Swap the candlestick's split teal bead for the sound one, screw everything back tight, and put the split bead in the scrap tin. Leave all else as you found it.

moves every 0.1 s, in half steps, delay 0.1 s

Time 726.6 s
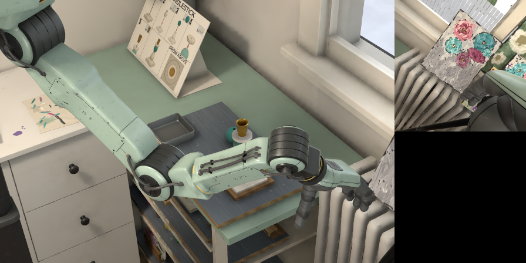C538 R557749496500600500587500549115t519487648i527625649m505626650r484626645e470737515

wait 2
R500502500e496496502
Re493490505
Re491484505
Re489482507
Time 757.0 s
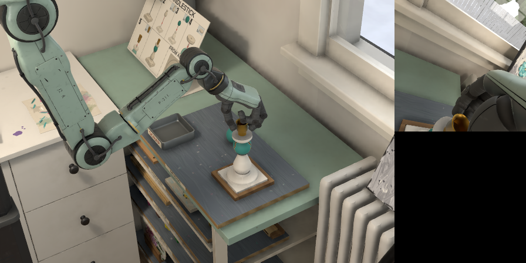C538 R518782615500600501600500507032t519531649i531581650m508582650r487548579e420757567

R500500503500574500500
R499500502497578500500
R500500500496582502500
R502500501499578502500
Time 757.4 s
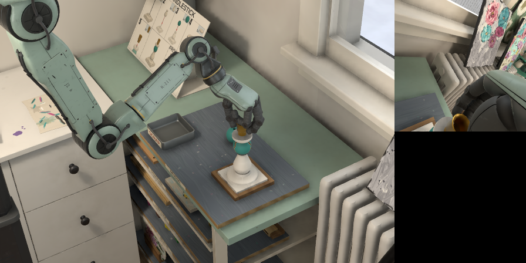C538 R518783615501600501588500452032t519531649i531581650m508582650r487548579e426755575

R500500503499570502500
R500498500498544503500
R498498499498516503500
R498500499499504502500
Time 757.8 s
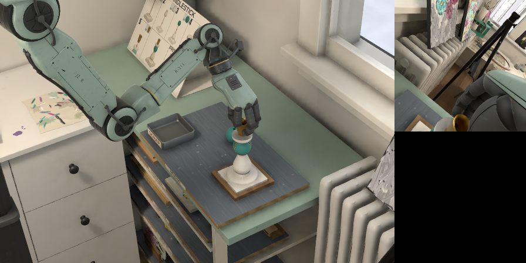C538 R518783615501600501555500416032t519530649i531581650m508582650r487548579e435750584

hold
hold
R500500500500498500500t500502500i500498500m500499500
R500500500500496500500t500505500i500495500m500495500
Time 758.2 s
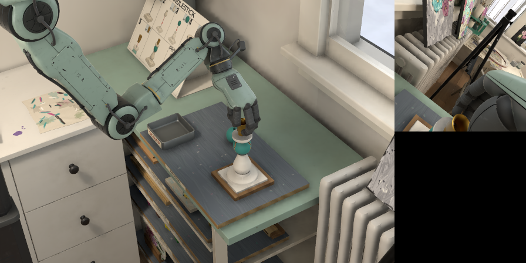C538 R518783615500600500553500415032t519530649i531581650m508582650r487548579e435749585

Rt500506500i500495500
R500500500500496500500t500501500i500494500m500495500
R500500500500490500500t500499500i500494500m500495500
R500500500500480500500t500504499i500498499m500499499
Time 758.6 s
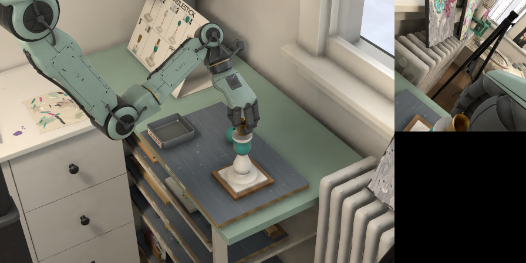C538 R518783615500600500556500417025t519533649i531577650m508577650r487548579e435750584

R500500500500454500500t501512497i499497498m500497498r500500498
R500502500500430500500t501518496i499495498m499496498r500500496
R498500499500422500500t501518495i498493498m499494498
R498500499501422498500r500500496
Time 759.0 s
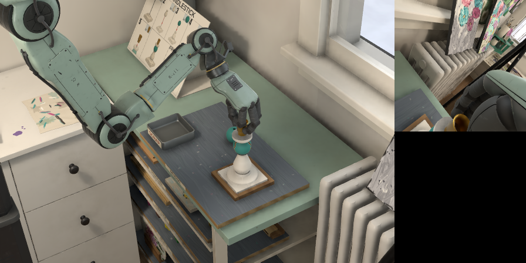C538 R518783615499600500580500440023t520534649i531575650m508576649r487548577e429753578

R501500498501424498500r500500497
R501500498501426498500i499492498r500500497
R501500498501430498500t499516496r500501497
R501500498503432500500
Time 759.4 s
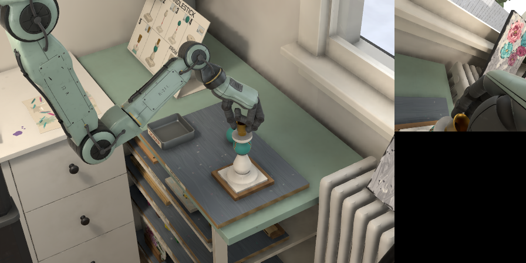C538 R518783615500600499599500486022t521535649i530576650m507576650r487548573e421756569

R501500498502432501500r500501497
R501500498500434500500
R501500498501434498500r500501497
R501500498503432500500
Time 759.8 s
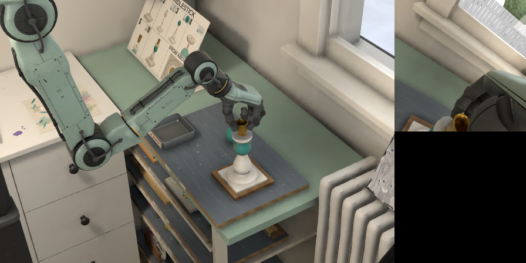C538 R518783615500600499590500543022t520535649i531576650m507576650r487550570e420757565

R501500498502430501500
R503500500502430501500t499515496r500502499
R503500500502426501500
R503500500499422502500
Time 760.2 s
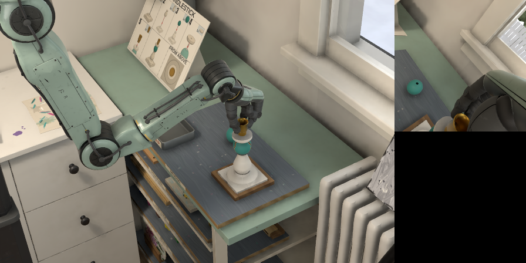C538 R518783615501600500562500579022t520535649i531576650m507576650r487550568e428755564

R503500500499420502500
R503500500500416503500
R503500500500412503500
R503500500502418501500
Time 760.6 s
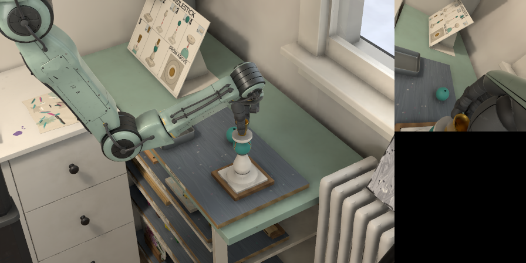C538 R518783615501600500499500600022t520535649i531576650m507576650r487552567e443750566

R502498501500432500500
R502498501499458502500
Rt498515496
hold
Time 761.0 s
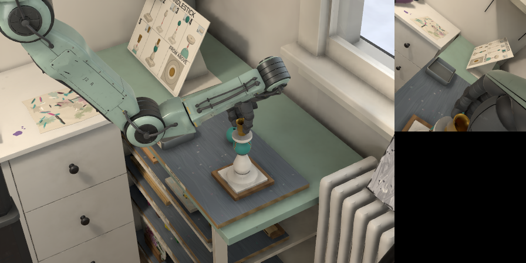C538 R518783615501600500452500588022t520535649i531576650m507576650r487552567e455743570

hold
R502500501500504500500t499509498i499495499m500496499
R502500501500514500500t500501500i500499500m500499500
R500500500500544500500t501500500i500501500m500501500
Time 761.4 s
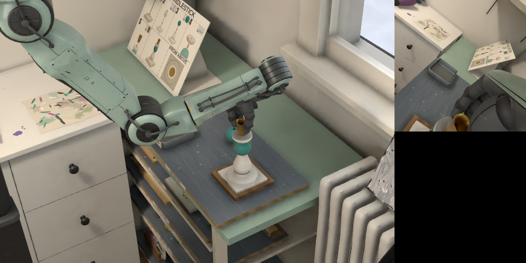C538 R518783615500600500452500588022t519535649i531576650m507576650r487552567e456743570

R500500500500572500500t501500500
R500500500500584500500t501500500i500501500m500501500
R498500499500586500500t501499500i500501500m500501500
R497500500500586500500t501496500i500504500m500504500
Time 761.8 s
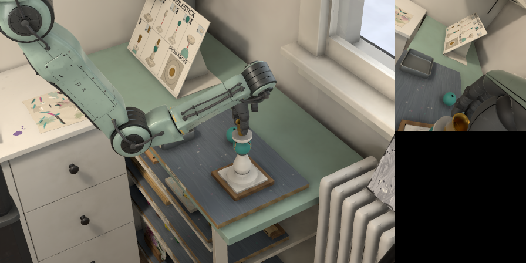C538 R518782615500600500497500600026t519533649i531578651m507578650r487552567e444749566

R499502502500580500500i499504499
R500502500500576497500t500498500r500499502
R500500500500574497500r500498506
R497500500498570499500
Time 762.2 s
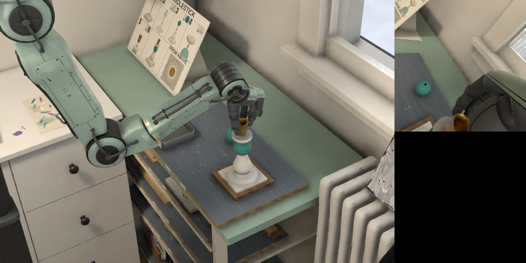C538 R518783615499600500555500583033t520529649i531582650m507581650r487552567e429755564

R497502500498568499500m501500500r500499506
R500502500498568499500t499501500r500499506
R502500501500568500500r500499506
R502500501500566500500r500499504
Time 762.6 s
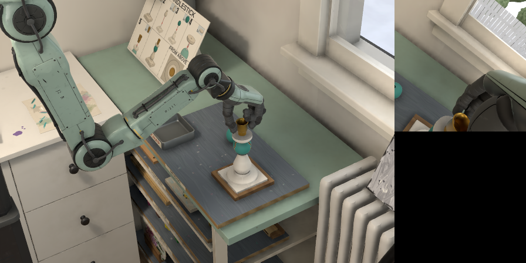C538 R518782615500600500590500544033t520530649i530582650m508581650r487550575e420757564

R499502502498566499500
R497502500497570500500
R499500502497572500500
R502500501497574500500
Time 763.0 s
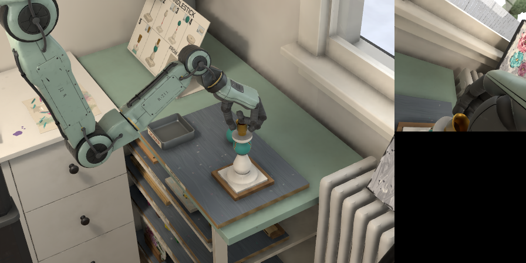C538 R518783615500600501600500494032t519531649i530582650m508581650r487549579e420757568

R500502500499578502500
R500500500499582502500
R499500502497578500500
R499498502497570500500
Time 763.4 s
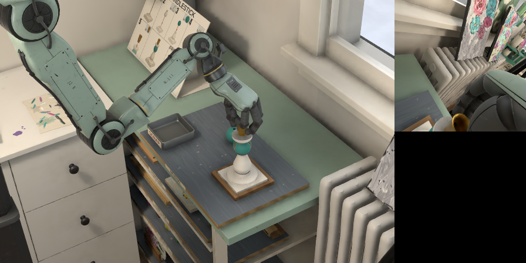C538 R518783615500600501579500439032t519530649i530582650m508581650r487549579e428753578

R500498500499546502500
hold
hold
R498498499499500502500
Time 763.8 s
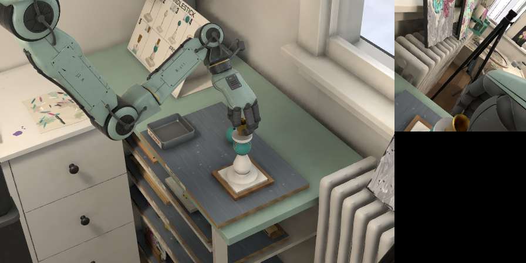C538 R518783615501600501554500416032t519530649i530582650m508581650r487549579e435750584

Rt500503500m500499500
Rt500502500i500497501m500495500
R502502501500498500500i500493501m500495500
R500502500500496500500t500501499i500490500m500495500
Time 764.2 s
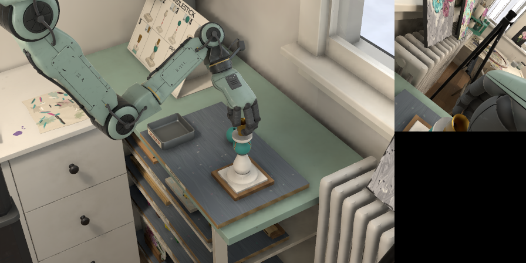C538 R518782615500600500554500416030t519531649i530582650m508580650r487549579e435749585

R498500499500496500500i500494500m500498500
R498500499500492500500t500504499i500498499
R500500500500484500500t501510498i499497498m500497498r500500499
R499500502500460500500i499496498r500500496
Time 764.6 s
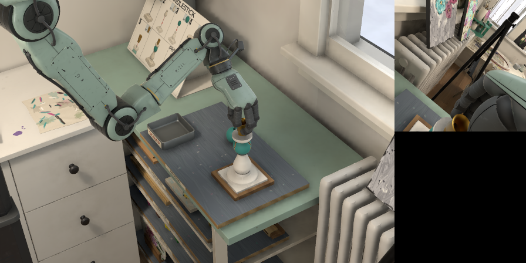C538 R518783615500600500557500418026t519531649i531576651m508576650r487549579e434750584

R500500500500434500500t501511498m500496499
R498498499500422500500t500511498i499494499m499495499r500500496
R498498499501422498500t500512497m499495498r500500497
R501500498501424498500t499513497i499492498m500494497r500500497
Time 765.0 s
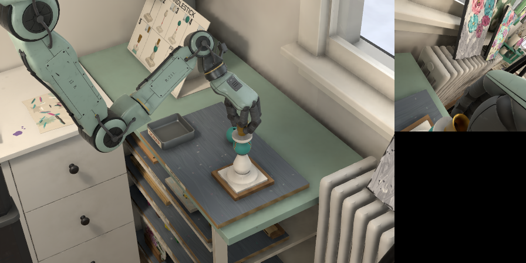C538 R518782615500600499587500450023t521534649i531576650m508576650r487549575e427754576

R500500500501426498500t499514496i499491497m500493497r500501497
R500500500503430500500t499515496r500501497
R500500500502432501500r500501497
R498498499500432500500t499515496r500501497
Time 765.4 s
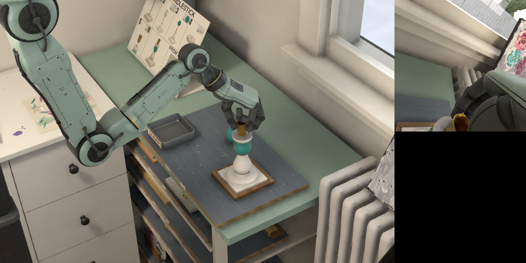C538 R518783615500600499600500497022t520534649i531575650m508576649r487549572e420757567

R498500499501434498500
R500500500503434500500
R500498500502432501500t499515496r499501499
R501498498502432501500
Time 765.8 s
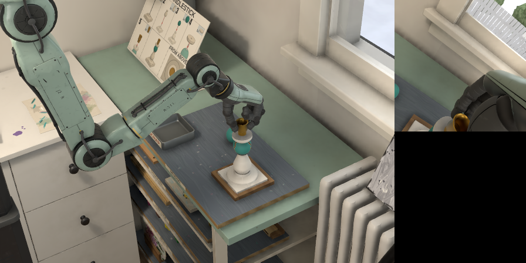C538 R518783615501600499588500547022t520534649i531575650m508576650r487551568e421757564

R501500498502430501500
R498498499502428501500
R498498499500424503500
R501500498500420503500
